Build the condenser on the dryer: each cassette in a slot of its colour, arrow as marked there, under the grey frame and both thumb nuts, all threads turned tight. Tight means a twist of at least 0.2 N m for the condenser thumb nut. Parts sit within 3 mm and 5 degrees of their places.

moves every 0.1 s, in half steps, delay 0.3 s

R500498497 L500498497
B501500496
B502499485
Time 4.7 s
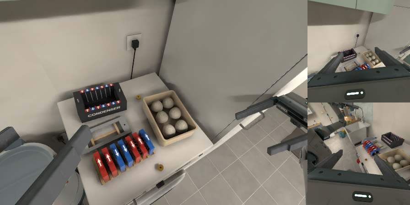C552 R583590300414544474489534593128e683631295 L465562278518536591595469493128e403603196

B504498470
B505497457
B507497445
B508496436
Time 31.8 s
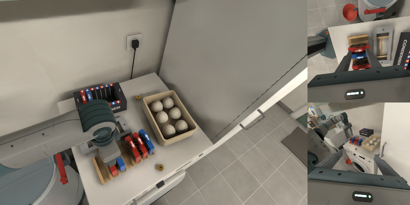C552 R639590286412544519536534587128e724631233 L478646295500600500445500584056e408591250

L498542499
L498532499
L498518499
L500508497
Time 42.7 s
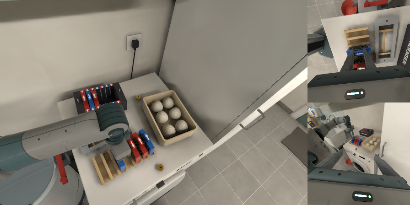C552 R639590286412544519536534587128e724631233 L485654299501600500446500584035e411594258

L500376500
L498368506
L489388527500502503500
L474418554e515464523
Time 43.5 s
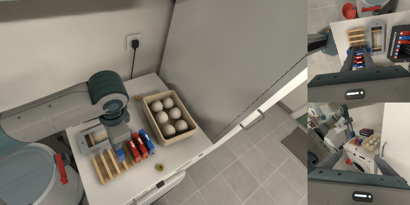C552 R639590286412544519536534587128e724631233 L484628303500600500446500584035e414584261

L437498634505506504500e527482537
L436500636507506503500
L436500636507508503500
L435500638507508503500
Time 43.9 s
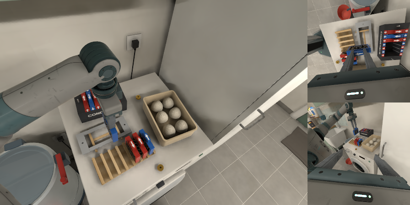C552 R639590287412544519536534587128e724630233 L476625322499600501449499586035e417582266

L436500639506506505500
L439500636506506505500
L446502621505506504500e561492565
L452506600505506504500e554492554
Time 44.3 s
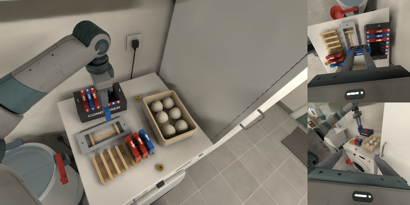C552 R639590286412544519536534587128e724631233 L465625347499600503453496588035e424580276

L467510566
L480516538
L490516515
L496514505
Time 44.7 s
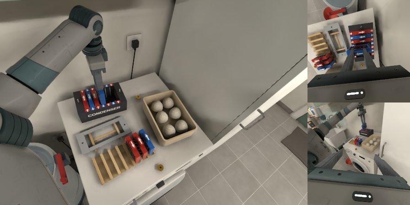C552 R639590287412544519536534587128e724631233 L457626366498600505456495590035e433579284

hold
L498502499
hold
hold
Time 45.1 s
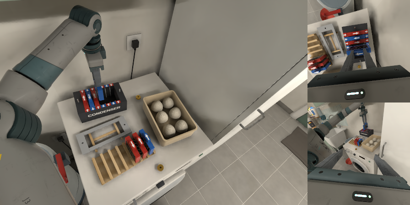C552 R639590286412544519536534587128e724631233 L455628369496600506456493590035e433580285

L500504497503500500500
L498510496
L498518496
L499522494501500498500
L502526494
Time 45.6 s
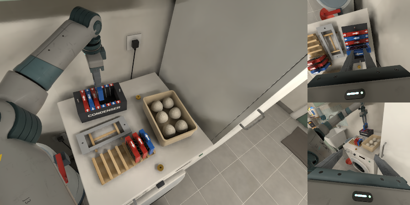C552 R639590286412544519536534587128e724631233 L455629369496600506456493590035e433580285

L502524494
L501522493
L502522491
L501524493498500499500
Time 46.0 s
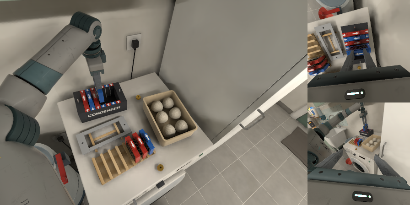C552 R639590286412544519536534587128e724631233 L455632369497600507457492590035e432582284

L500526497494500498500
L497532503493500497500
L498542506491500495500
L496552505491500495500
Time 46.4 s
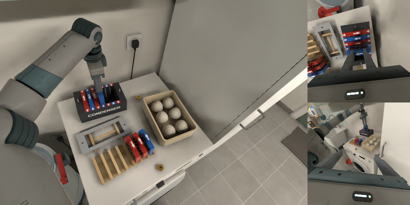C552 R639590286412544519536534587128e724631233 L455636368497600507456492590035e431584283

L497558503
L499558502
L498554499e503522505
L498542499e502518504
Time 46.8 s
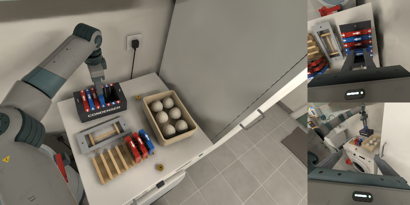C552 R639590287412544519536534587128e724631233 L455643369499600502456498590035e433587286

L498530499e505508504
L498520499e503508505
L498510499500500500521
hold
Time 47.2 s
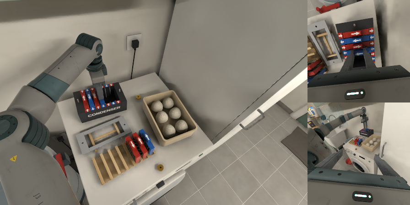C552 R639590286412544519536534587128e724631233 L455652369500600501456499590035e433591286

hold
hold
hold
hold
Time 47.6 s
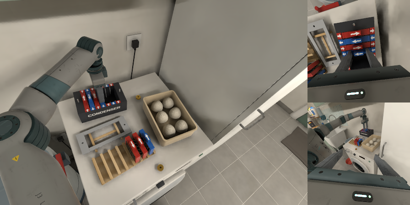C552 R639590286412544519536534587128e724631233 L455654369500600500456500590056e434592286

L500482497
L501460496
L510436488
L523426472500498500500
L547440448500496500500
L568464426500496500500
L582484409500494500500e468494466
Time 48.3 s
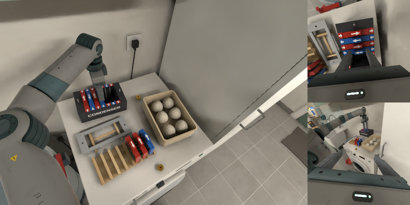C552 R639590287412544519536534587128e724631233 L455648368500600501456499590056e433589286

L589494400500494500500
L593498395498494499500
L597500393498494499500
L597500393498492499500
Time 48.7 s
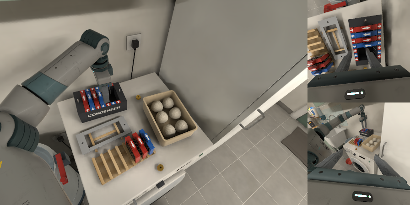C552 R639590286412544519536534587128e724631233 L466642358499600502454498589056e428587280

L597500393
L597500393497494497500
L594500394497494497500e505496507
L596500395497492497500e513490513
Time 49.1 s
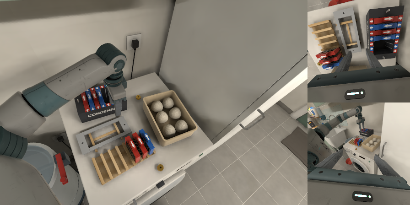C552 R639590286412544519536535587128e724631233 L479642343499600502451498587056e425588278

L593500398e518492520
L582504409498494499500
L565506426
L542512452
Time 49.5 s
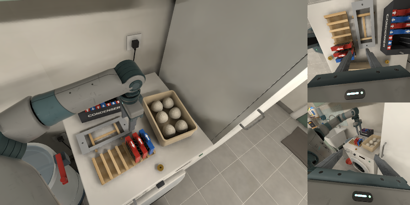C552 R639590286412544519536534587128e724630233 L494642327500600501448499586056e426587278

L521516474498498499500
L510514488
L502510494
L500506497
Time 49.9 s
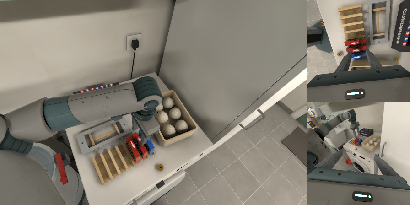C552 R639590286412544519536534587128e724631233 L506644314500600501446499584056e429587281

hold
hold
hold
L497506497
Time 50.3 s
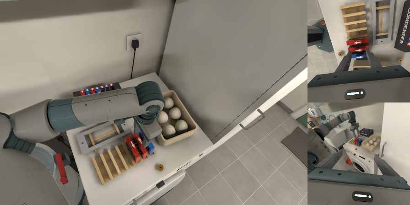C552 R639590287412544519536534587128e724631233 L507645313500600501445499584056e429588282

L495514496498500499500
L495530496
L497542497
L500542497
L500532497
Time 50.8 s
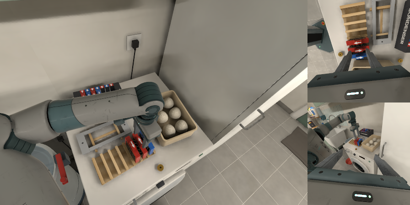C552 R639590286412544519536534587128e724631233 L507646313500600500445500584056e429588281

L500518497
hold
L498502499
L498500499500500500468
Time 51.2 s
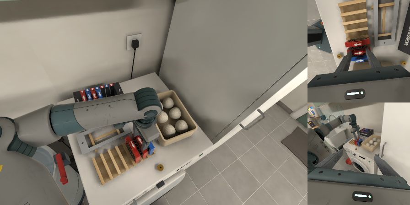C552 R639590287412544519536535587128e724631233 L507653313500600500445500584056e428592281

hold
hold
hold
hold
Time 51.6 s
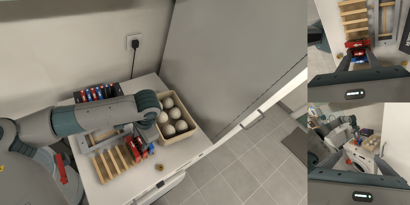C552 R639590286412544519536534587128e724631233 L507654313500600500445500584038e428593281

hold
L498488496
L498472496
L498438499
L498404499
L498378499e506434502
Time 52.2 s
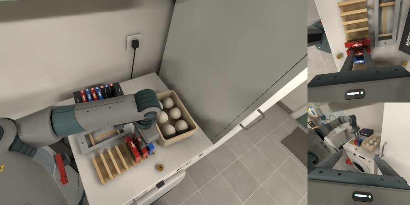C552 R639590287412544519536535587128e724631233 L507653313500600500445500584035e428593281

L495370503e509428502
L481388520502502501500
L460418542
L438452570502504501500
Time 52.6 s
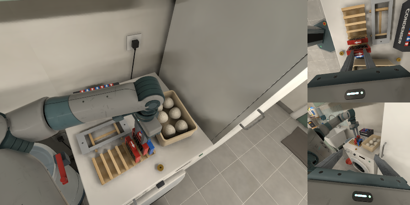C552 R639590286412544519536535587128e724631233 L506639313500600500445500584035e429586281

L420476592503506503500
L411490606505508504500
L406496612
L405498614505506504500e502502501
